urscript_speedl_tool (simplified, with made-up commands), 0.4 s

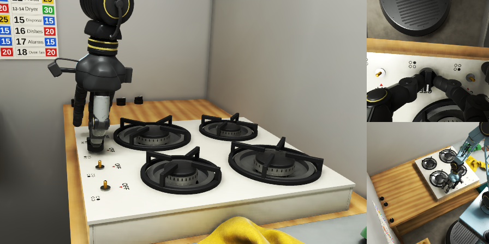R -181 263 733, -11 99 1, -35 -5 94, 12, tips 0 -16 175, 30 95 177, 0 19 178, -30 98 175. Camera 365, 1 30 95, 100 -4 0

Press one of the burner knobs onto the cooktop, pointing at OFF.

speedl(in_tool([-0.003, -0.002, 0.032, 0.00, 0.00, 0.00]), a=5)
rq_move(255)
set_thumb([0.000, 0.000, 0.000])
set_index([0.000, 0.000, 0.000])
set_middle([0.000, 0.000, 0.000])
set_ring([0.000, 0.000, 0.000])
